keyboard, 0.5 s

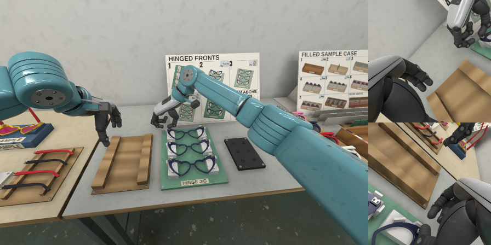R -74 353 439, 0 100 0, -100 0 -4, 4, tips 18 32 109, 18 60 108, 7 43 74. L -217 280 328, 0 100 -1, 4 -1 -100, 71, tips 15 -4 124, 21 -90 126, 4 -90 126. Base. Camera 393, 0 60 80, 100 0 0

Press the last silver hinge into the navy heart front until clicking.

R> d34 r44 s8 z35 thumb -4 -20 4 index -3 25 10
